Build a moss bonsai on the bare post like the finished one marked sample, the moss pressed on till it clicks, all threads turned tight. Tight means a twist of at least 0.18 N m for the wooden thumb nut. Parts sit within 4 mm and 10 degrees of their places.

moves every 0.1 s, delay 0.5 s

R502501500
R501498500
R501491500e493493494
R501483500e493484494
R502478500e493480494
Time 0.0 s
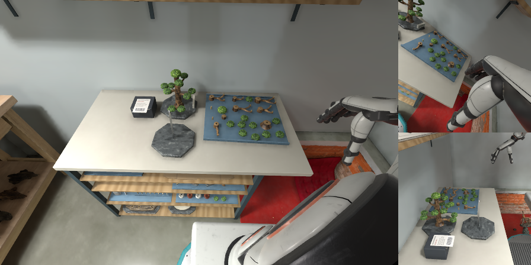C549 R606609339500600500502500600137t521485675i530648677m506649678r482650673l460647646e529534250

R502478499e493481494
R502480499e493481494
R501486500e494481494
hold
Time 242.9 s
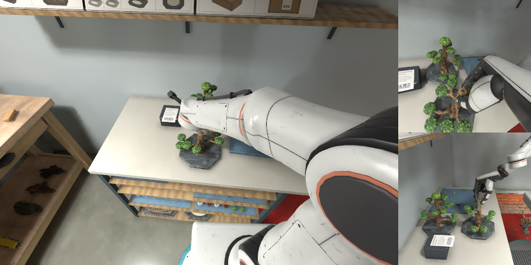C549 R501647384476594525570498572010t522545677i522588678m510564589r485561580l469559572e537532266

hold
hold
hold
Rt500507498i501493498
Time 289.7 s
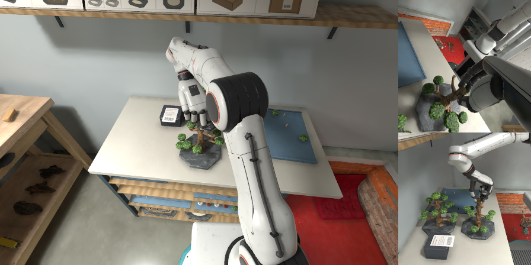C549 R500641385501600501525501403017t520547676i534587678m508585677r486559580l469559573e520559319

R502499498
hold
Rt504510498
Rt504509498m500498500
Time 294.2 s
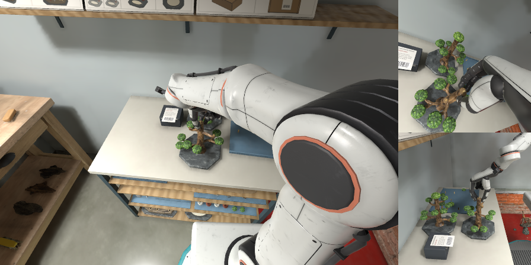C549 R500641384499600501569500573019t521546676i534587678m509586677r486557593l470556583e529535278

R501501501498552500500
R502501501499552501500r500501496l500501497
R502501501499552501500
R502501500499553501500t503508498i499495498m499496499r500501496l500501497
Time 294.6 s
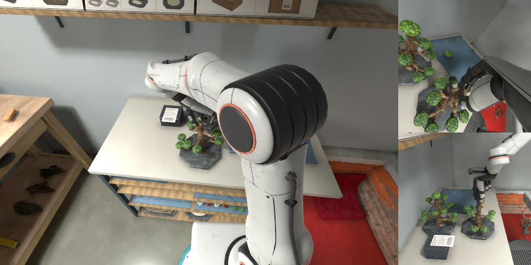C549 R500641384499600502600501492018t520547676i534586678m509586677r486557587l470557578e518544298

R502501500499553501500
R502500500500551502500r499502498
R503500500500546502500
R503500499500539502500
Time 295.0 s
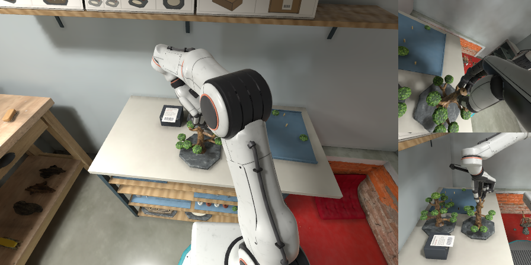C549 R500641385501600501572500430018t520548676i534587678m509586677r486558583l470558575e517556314

R502499499501531502500
R502499499501519502500
hold
hold
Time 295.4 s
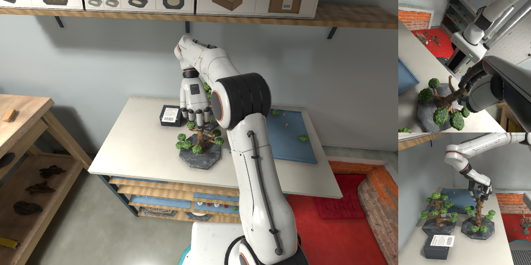C549 R500641385502600500502500400017t521548676i534587678m508585677r486560580l469559573e524559321

Rr500501499
R501500499501499501500t501503499i499497499m500499499
R501500499500496500500t500499500i500501500m500501500r500499500
R501500499500487500500r500499500
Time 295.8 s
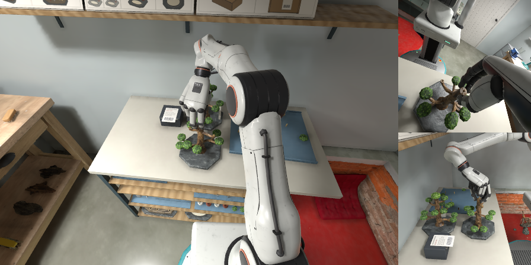C549 R500641385501600499464500407017t521548676i534587678m508585677r486560580l469559573e529557319

R501500499500478500500t500499500i500502500m500502500
R500499499500468500500t500498500i500502500m500502500
R500500499500460499500t500496500i500504500m500503500
R500500499500454499500t500496500i500502500m500504500
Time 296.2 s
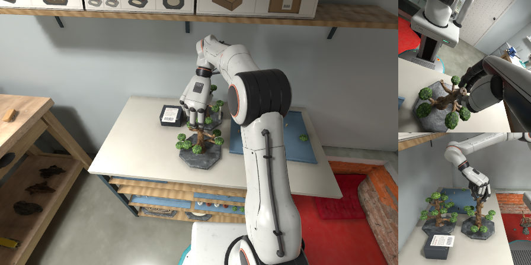C549 R501641385500600500465500406018t521548676i534587678m508586677r486561580l469559572e528557319

R499499499500450499500
R499499498500448498500t500498500r500500504l501498504
R500499497500448498500i500501500r500499505l500498504
R500499497501448499500t500499500r500496507l501498508
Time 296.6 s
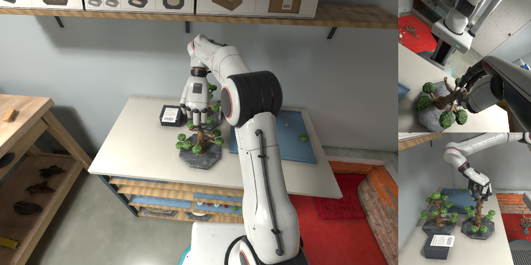C549 R500641385499600501504501400023t521545676i534590678m508588678r486560580l469559573e522559320

R501498498501448499500t500499500m501501500r500498508l501498506
R501498498501448499500l500500504
R500498498501448499500r500501505l500500502
R501498497501449499500r500500503l500500503
